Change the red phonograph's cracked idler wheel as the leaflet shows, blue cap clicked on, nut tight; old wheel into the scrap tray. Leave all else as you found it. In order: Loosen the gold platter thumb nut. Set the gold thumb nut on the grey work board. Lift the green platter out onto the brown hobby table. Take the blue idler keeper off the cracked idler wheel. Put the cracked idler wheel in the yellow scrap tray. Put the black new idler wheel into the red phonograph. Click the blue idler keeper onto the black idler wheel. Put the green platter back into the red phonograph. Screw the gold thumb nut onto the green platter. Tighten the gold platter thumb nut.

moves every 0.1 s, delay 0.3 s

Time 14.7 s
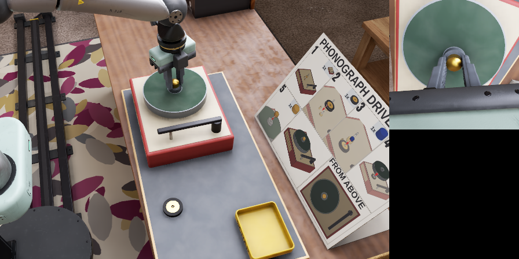C551 R484674436500600500573500568024e404588403

R500500500500445500500
R500500500500445500500
R500500500500446500500e506502487
R500500500500446500500
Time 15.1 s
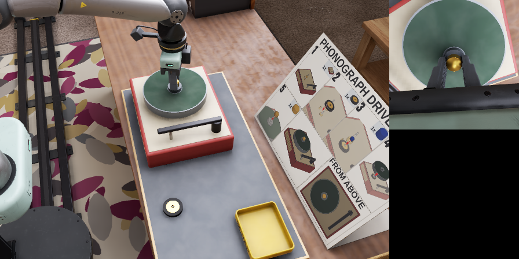C551 R484674436500600500499500600024e406589399

R500500500500446500500
R500500500500446500500
R500500500500446500500
R500500500500446500500
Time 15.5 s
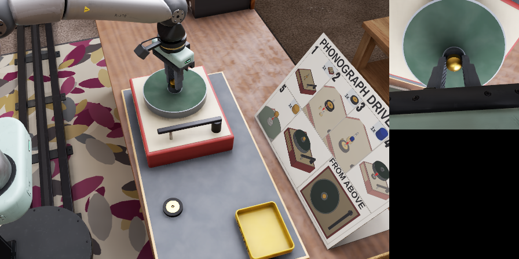C551 R484674436500600500425500566024e408589394

R500500500500446500500
R500500500500446500500
R500500500500446500500
R500500500500446500500
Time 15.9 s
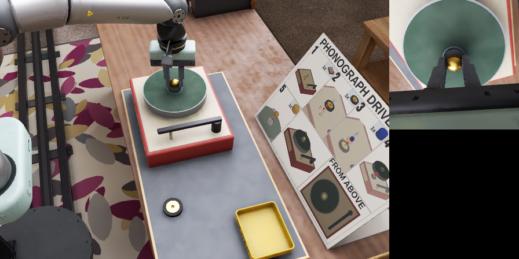C551 R484674436500600500401500489024e411590390

R500500500500446500500
R500500500500445500500
R500500500500446500500
R500500500500446500500e510509484
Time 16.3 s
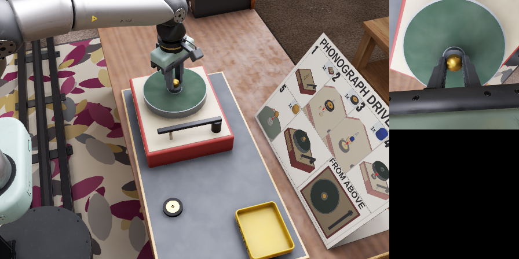C551 R484674436500600500441500419024e413592385

R500500500500446500500
R500500500500449500500
R500500500500464500500
R500500500500480500510
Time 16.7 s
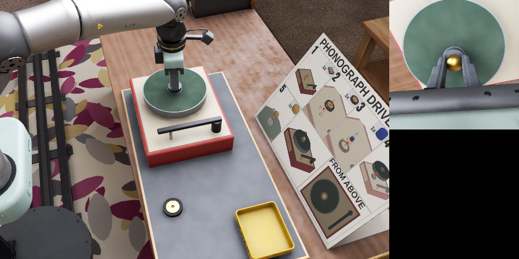C551 R484674436500600500521500402024e417595379

R500500500500492500500
hold
hold
R500500500500500500500
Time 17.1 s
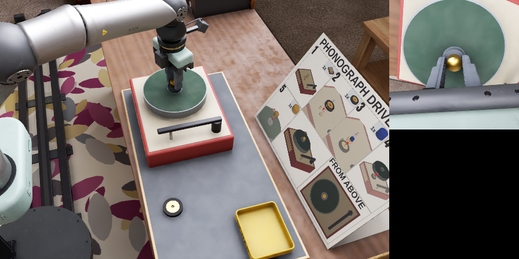C551 R484674436500600500563500422034e420597375

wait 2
R500500500500508500500
R500500500500518500500
R500500500500533500500
R500500500500547500500
R500500500500553500500
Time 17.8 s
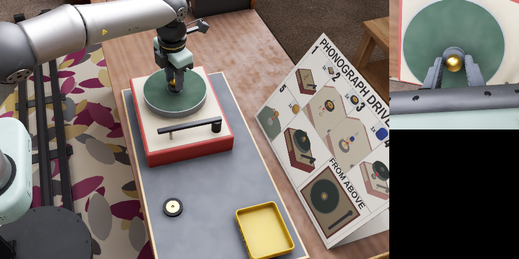C551 R484674436500600500556500417034e419597375

R500500500500554500500
R500500500500554500500
R500500500500554500500
R500500500500554500500
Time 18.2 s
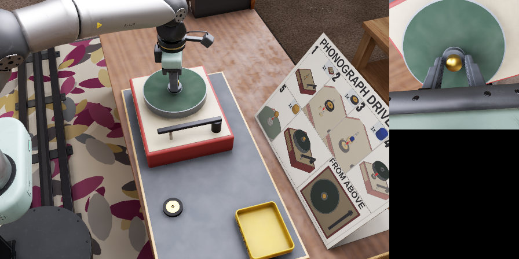C551 R484674436500600500488500401034e416594380

R500500500500554500500
R500500500500554500500
R500500500500554500500
R500500500500554500500
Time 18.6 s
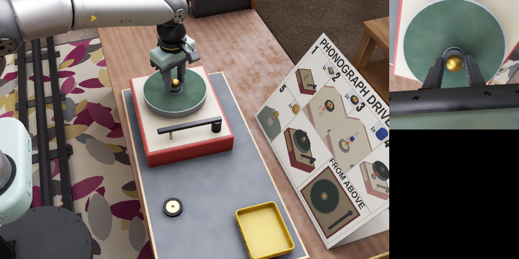C551 R484674436500600500419500442034e413592386

R500499500500554500500
R500500500500554500500e497498507
R500500500500554500500
R500500500500554501500
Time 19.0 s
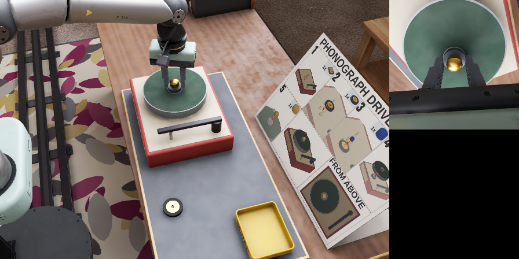C551 R484674436500600500401500511034e410590391

R500500501500554500500
R500500500500554500500
R500500500500554500500
R500500500500554500500
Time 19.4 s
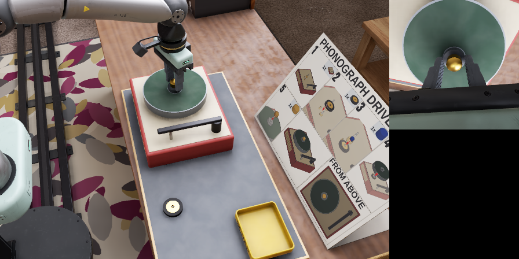C551 R484674436500600500450500586034e408589395

R500500500500555500500
R500500499500554500500
R500500500500554500500
R500500500500554500500
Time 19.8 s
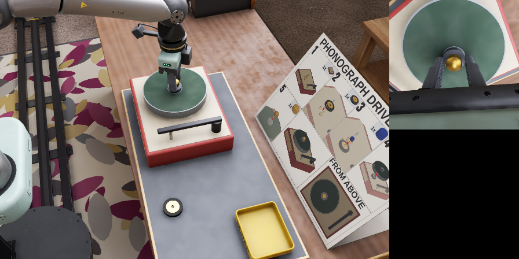C551 R484674436500600500530500595034e406589399

R500500500500554500500
R500500500500554500500
R500500500500554500500
R500500500500554500500
